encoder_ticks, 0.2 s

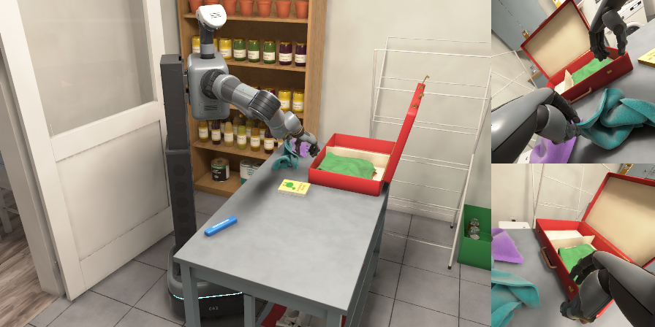R joints 60 80 -100 131 12 -38 107, 473 -137 929, -4 27 -96, 100 8 -2, 43, tips 16 17 124, 26 76 125, 6 76 125, -15 77 121. L joints 12 54 -61 131 -6 -57 63, 434 73 907, 15 -8 -99, -92 36 -17, 0, tips 17 -40 124, 24 -57 125, 6 -52 125, -13 -47 121. Torso joints 733. Base. Camera -27 -1876 1748, 11 89 -44, 99 -13 -2
2731,2960,909,3533,2179,1613,3269,43,16,17,124,26,76,125,6,76,125,-15,77,121,2184,2666,1356,3536,1982,1399,2768,0,17,-40,124,24,-57,125,6,-52,125,-13,-47,121,733,0,0,2048

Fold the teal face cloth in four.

2698,2945,924,3490,2143,1699,3275,42,16,17,124,26,76,125,6,77,125,-15,76,121,2184,2666,1356,3536,1983,1400,2767,0,21,-72,108,22,-38,116,6,-41,119,-13,-48,121,733,0,0,2048
